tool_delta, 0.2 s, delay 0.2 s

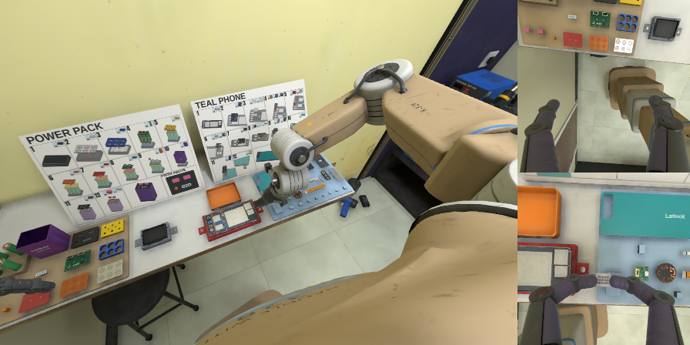R 42 577 360, -13 94 32, 93 0 38, 15, tips 0 -17 130, 0 15 131. L -423 383 34, 0 100 0, 86 0 51, 126, tips 0 75 146, 0 -74 147. Base. Head -30 50. Camera 618, 0 77 64, 100 0 0

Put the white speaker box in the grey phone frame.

R500428514500500500485t500502499i500496498 L500499500500500500500 B500500500
